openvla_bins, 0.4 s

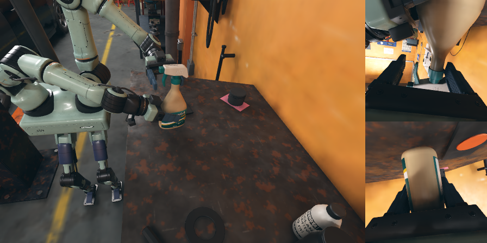R -37 -34 714, 78 14 62, -40 -65 65, 59. L -48 -131 624, 36 77 -52, 93 -22 31, 82. Camera 559, 6 -72 -69

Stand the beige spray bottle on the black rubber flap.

122 103 154 127 134 133 134 109 87 156 128 128 128 222
